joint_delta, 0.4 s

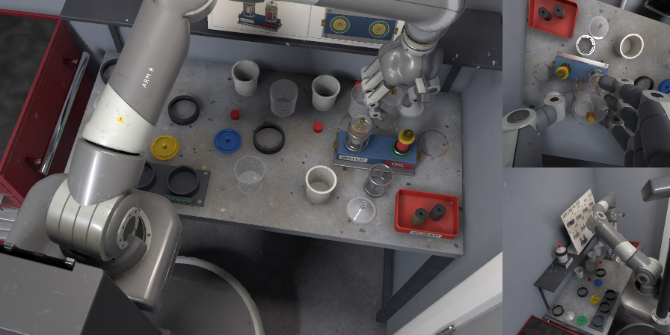R joints 6 59 -75 82 26 99 141, 483 -451 267, -1 2 -100, -29 96 2, 43, tips 0 -31 175, 30 26 177, 0 36 178, -30 26 176. Torso joints 857. Base. Camera -183 -330 1199, 43 12 -90, 24 -97 -1

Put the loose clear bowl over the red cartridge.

R614562568365530486444485t500508498i500501500m500488498r500500500 B500500500
